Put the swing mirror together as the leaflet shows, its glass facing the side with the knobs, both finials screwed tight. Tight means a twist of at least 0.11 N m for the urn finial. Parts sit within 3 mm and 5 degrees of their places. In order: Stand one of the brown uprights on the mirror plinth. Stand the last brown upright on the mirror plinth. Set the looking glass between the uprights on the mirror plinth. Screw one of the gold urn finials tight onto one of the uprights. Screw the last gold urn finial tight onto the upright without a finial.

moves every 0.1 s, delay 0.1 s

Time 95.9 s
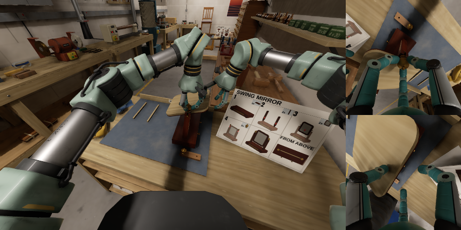C542 R551588375470595508592531476073t500455647i538522646m461523646e603533308 L519582354500600500435500424021t500517646i516491646m483490646e460542320 E500541

L499504498
L499503498
L499498498
Rt500501499 L499498499
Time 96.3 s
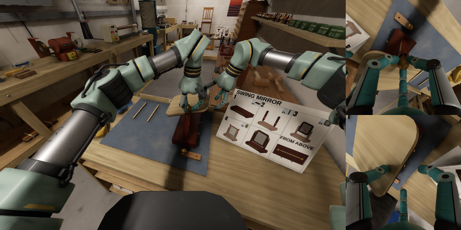C542 R551588375470595508592531476073t500455647i538522646m461523646e603533308 L519583355500600501435500424021t500517646i516491646m484490646e460543320 E500541

R499499499 Li483508491m517513490
hold
hold
Rt500501500
L498499498500510500500
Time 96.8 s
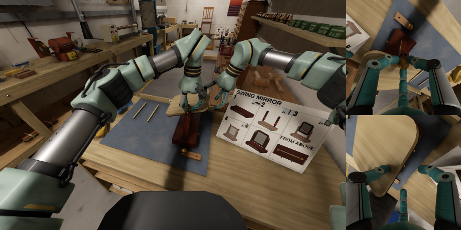C542 R551588375470595508592531476073t500455646i538522646m461523646e602533308 L519583354500600500435500424021t500517646i516490646m483490646e460542320 E500541

L498499498500531500500
L499499498500551500500
Rt500501501 L499499498500562500500
L499499498500566499500
